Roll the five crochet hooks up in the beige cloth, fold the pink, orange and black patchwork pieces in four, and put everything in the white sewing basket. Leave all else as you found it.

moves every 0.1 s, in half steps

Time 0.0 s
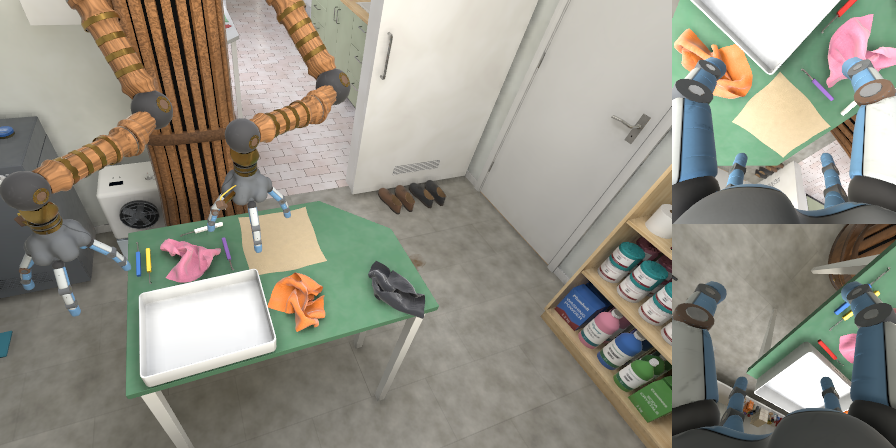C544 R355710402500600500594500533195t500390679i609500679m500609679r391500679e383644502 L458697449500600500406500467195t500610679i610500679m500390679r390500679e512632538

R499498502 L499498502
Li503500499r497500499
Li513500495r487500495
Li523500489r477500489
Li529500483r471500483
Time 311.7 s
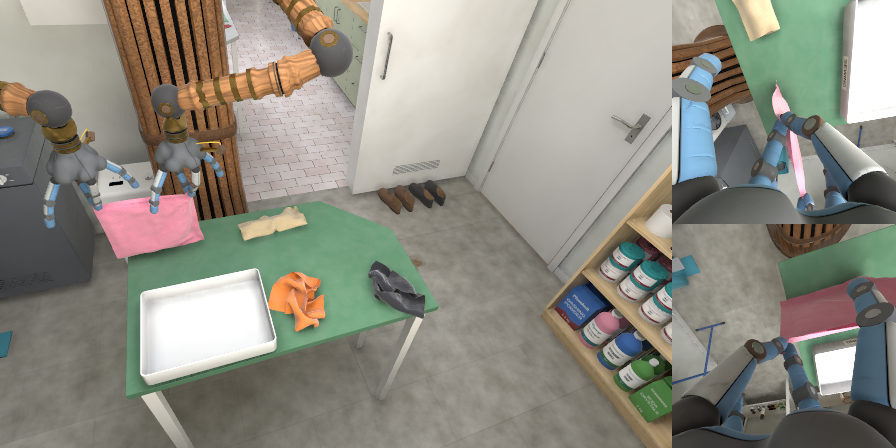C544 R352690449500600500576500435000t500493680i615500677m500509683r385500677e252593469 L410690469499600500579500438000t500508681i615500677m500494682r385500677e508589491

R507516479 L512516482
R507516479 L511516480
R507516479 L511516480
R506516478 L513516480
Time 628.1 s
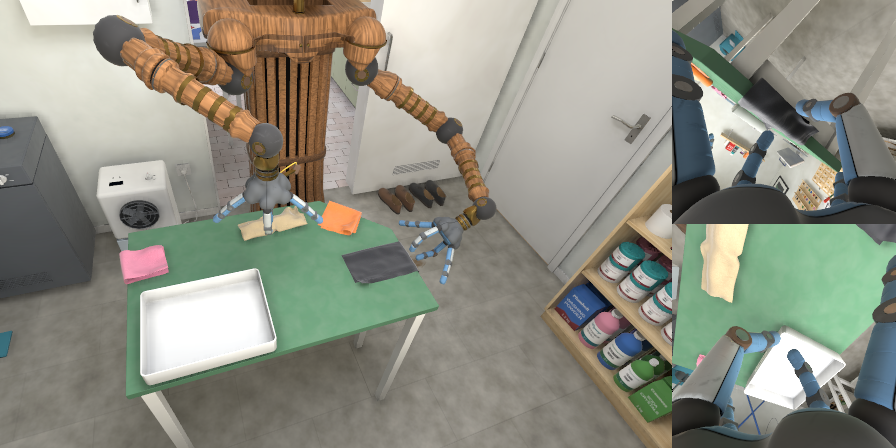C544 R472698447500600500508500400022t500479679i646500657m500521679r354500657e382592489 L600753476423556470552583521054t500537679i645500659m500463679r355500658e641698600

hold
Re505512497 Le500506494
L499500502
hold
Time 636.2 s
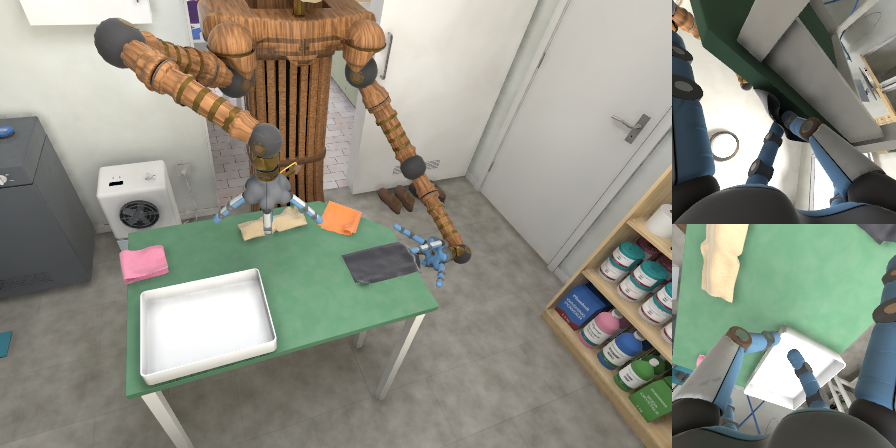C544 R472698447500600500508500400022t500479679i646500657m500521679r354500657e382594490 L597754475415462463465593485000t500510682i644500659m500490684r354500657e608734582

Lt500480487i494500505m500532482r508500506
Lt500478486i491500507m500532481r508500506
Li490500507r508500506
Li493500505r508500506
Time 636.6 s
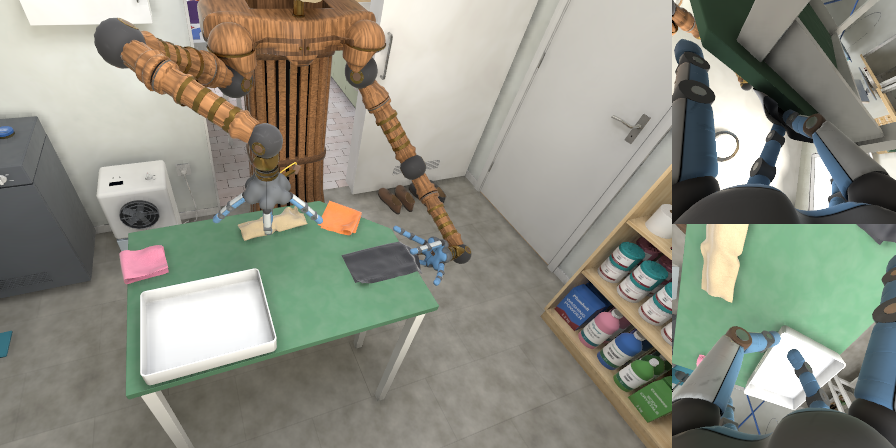C544 R472698447500600500508500400022t500479679i646500657m500521679r354500657e382594490 L597754475415462463465593485000t500511682i633500668m500493683r363500664e608734582

Lr508500505
Li501500499r508500505
L499494504501500496500r508500505
L501490504504500491500i502500498r508500505
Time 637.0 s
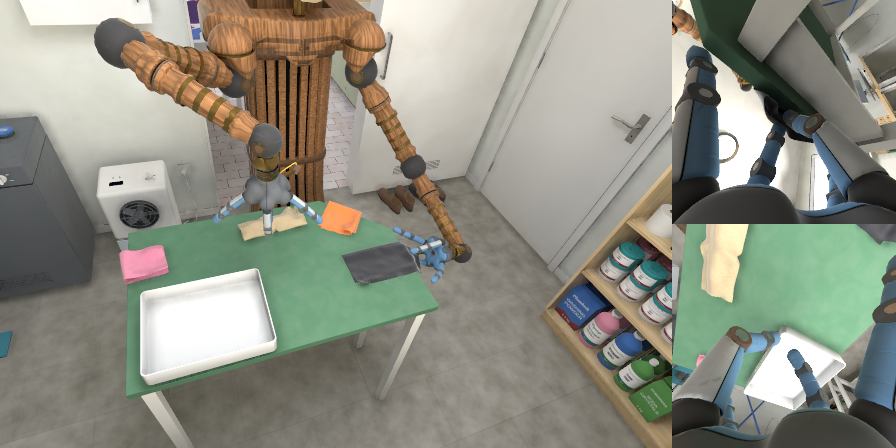C544 R472698447500600500508500400022t500479679i646500657m500521679r354500657e382594490 L597754475415464463466593486000t500512682i625500673m500493683r372500670e608734582

L505484505507500486500r509500505
L508478506507500481500r509500504e529486530
L510474506508500477500r507500503
L510476506510500475500
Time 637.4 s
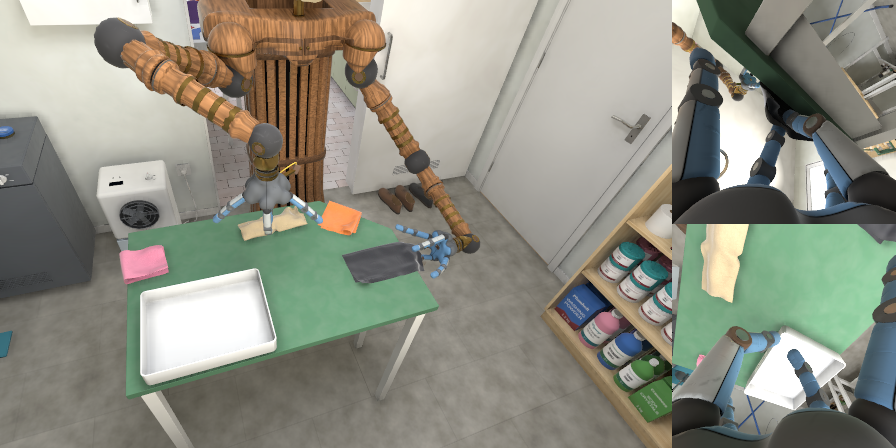C544 R472698447500600500508500400022t500479679i646500657m500521679r354500657e382594490 L599750476410480461482598492000t500511682i623500675m500493683r383500676e613732590

L510476506512500474500
L510476506512500474500r501500501
L510476506510500477500
L509478504509500479500
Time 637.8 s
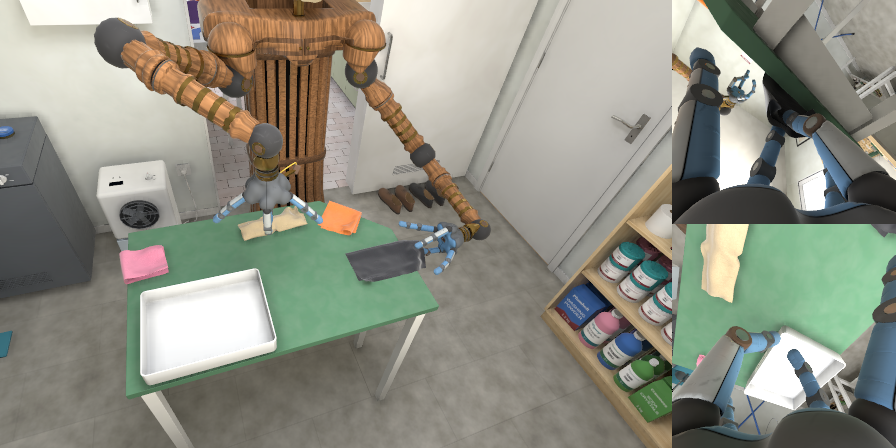C544 R472698447500600500508500400022t500479679i646500657m500521679r354500657e382594490 L601746477408500460500600501000t500511682i623500675m500493683r384500677e620729597

L505484503506500484500
L503488503504500491500e518482505
L499494502501500496500
hold
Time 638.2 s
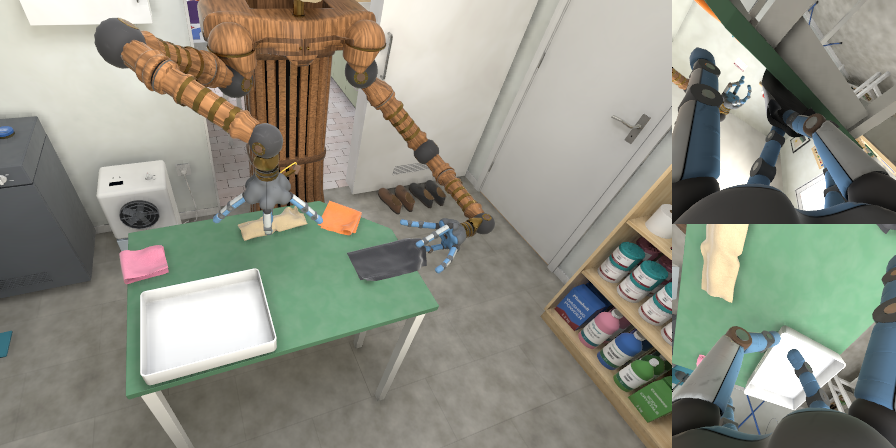C544 R472698447500600500508500400022t500479679i646500657m500521679r354500657e382594490 L602744477408507460506600503000t500511682i623500675m500493683r384500677e623725599

hold
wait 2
L501494502501500496500
L501490504504500493500
L503486503507500486500
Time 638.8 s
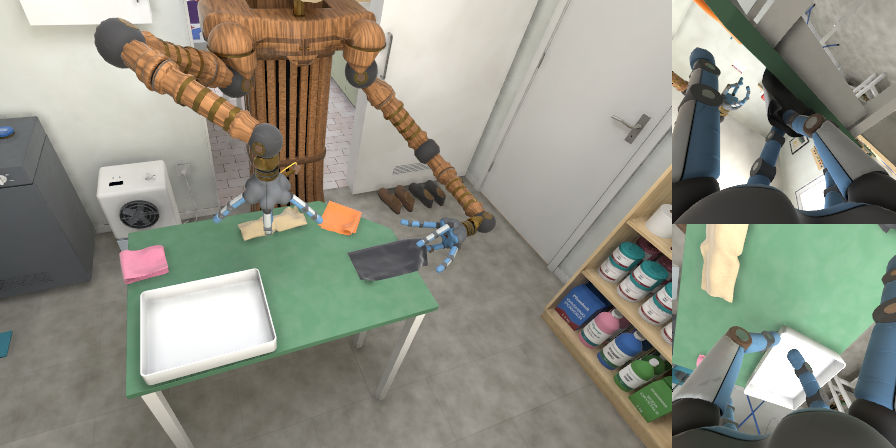C544 R472698447500600500508500400022t500479679i646500657m500521679r354500657e382594490 L602744477409509460508600504000t500511682i623500675m500493683r384500677e624724600

L505484503507502481500
L507480504508502477500
L507478504510500477500
L507476504510500477500e535456505
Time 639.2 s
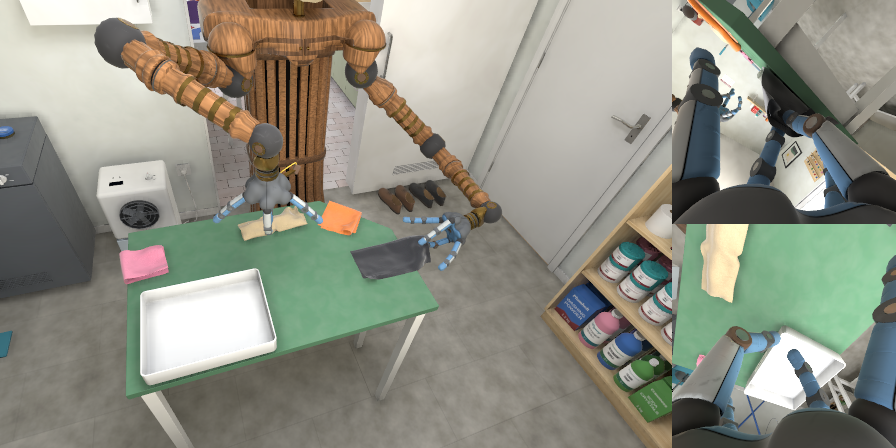C544 R472698447500600500508500400022t500479679i646500657m500521679r354500657e382594490 L604741477411527462524596511000t500511682i623500675m500493683r384500677e630718602

L505478505510502475500e535452501
L505478505510502475500e533452499
L507478504510502477500e530452496
L507478504510500477500e528450495
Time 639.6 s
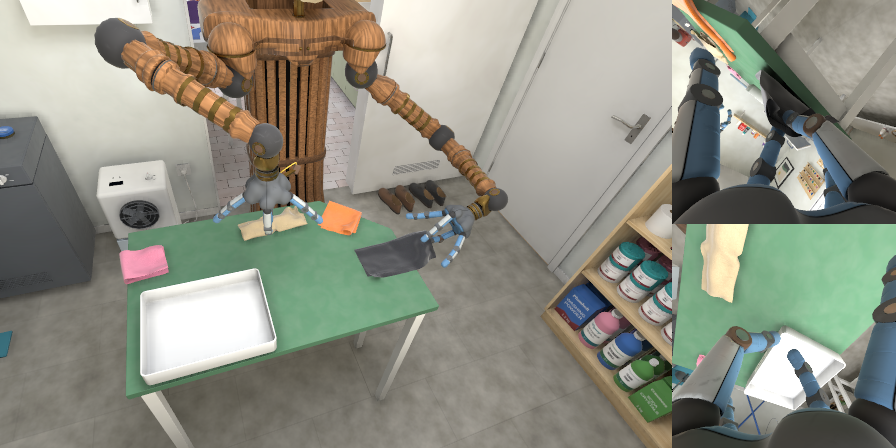C544 R472698447500600500508500400022t500479679i646500657m500521679r354500657e382594490 L606737478418545466542589518000t500511682i623500675m500493683r384500677e637708603

L507476504510500475500
L510474506510502475500
L510472506510502475500
L512468505510502475500
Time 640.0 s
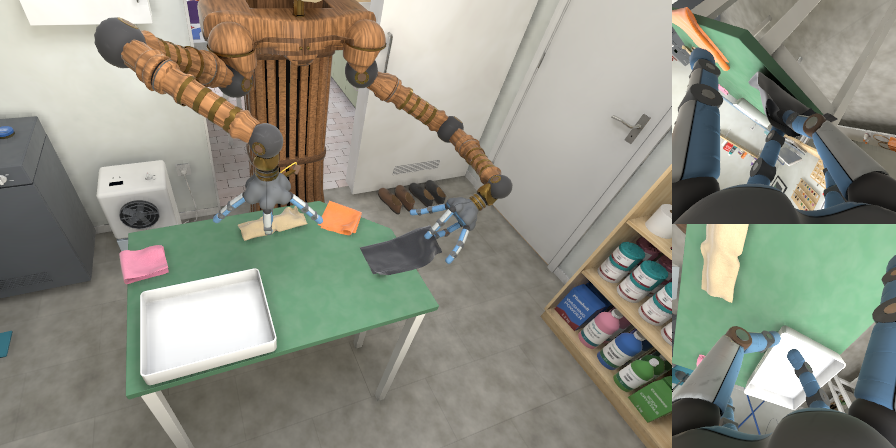C544 R472698447500600500508500400022t500479679i646500657m500521679r354500657e382594490 L608733479428562471558578524000t500511682i623500675m500492683r384500677e643697603

L512466507510502477500
L512468507508502477500e523436486
L512472505507502479500
L509476504506502484500
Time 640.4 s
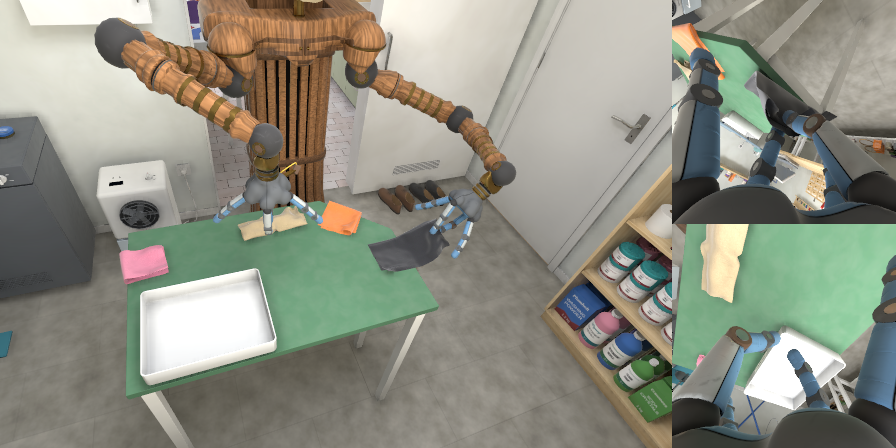C544 R472698447500600500508500400022t500479679i646500657m500521679r354500657e382594490 L612727480438575475569567527000t500511682i623500675m500492683r384500677e648684601

L503484503504500491500
L501492502501500496500
hold
hold
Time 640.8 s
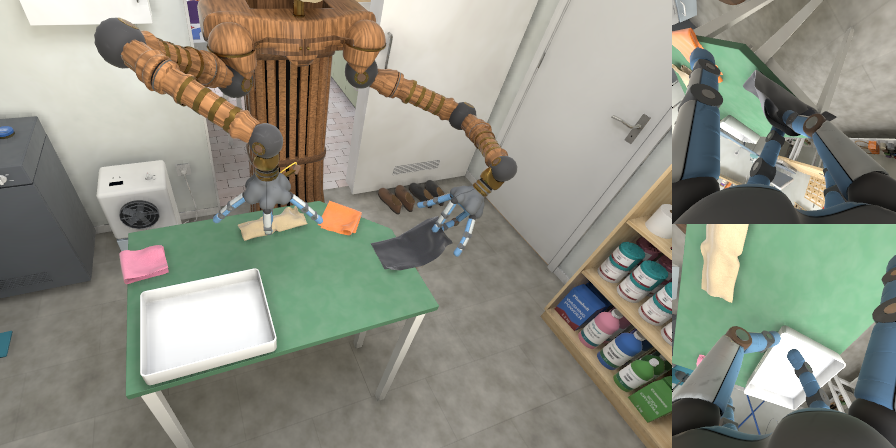C544 R472698447500600500508500400022t500479679i646500657m500521679r354500657e382594490 L613725481443579478573562529000t500511682i623500675m500492683r384500677e649680601

hold
hold
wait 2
R496500501e500514492 L494496502503500495500
R494500500e493524489 L490494501504500493500
